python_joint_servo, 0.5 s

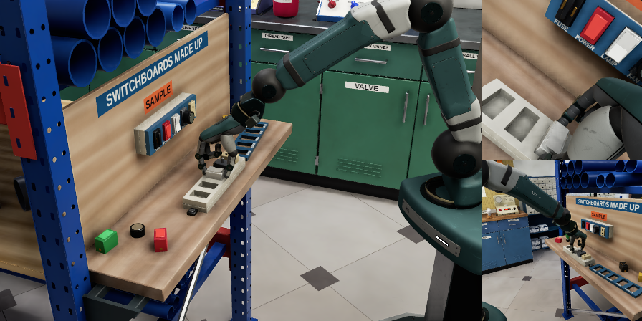R joints 25 13 112 17 17, 567 -204 901, 11 15 -98, 78 -62 0, 24, tips 16 19 124, 16 71 125, 6 45 63. Torso joints 470. Base. Camera 909 936 1551, -30 -83 -47, -94 34 -1
arm.servo_j([0.428, 0.227, 1.954, 0.297, 0.304])
arm.gripper.move(0.024)
arm.move_thumb(0.016, 0.019, 0.124)
arm.move_index(0.016, 0.071, 0.125)
arm.move_middle(0.006, 0.045, 0.063)
torso.move(0.470)
base.move(0.000, 0.000, 0.000)

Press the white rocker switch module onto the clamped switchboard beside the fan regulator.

arm.servo_j([0.411, 0.224, 1.927, 0.331, 0.287])
arm.gripper.move(0.034)
arm.move_thumb(0.015, 0.014, 0.125)
arm.move_index(0.016, 0.081, 0.125)
arm.move_middle(0.006, 0.044, 0.072)
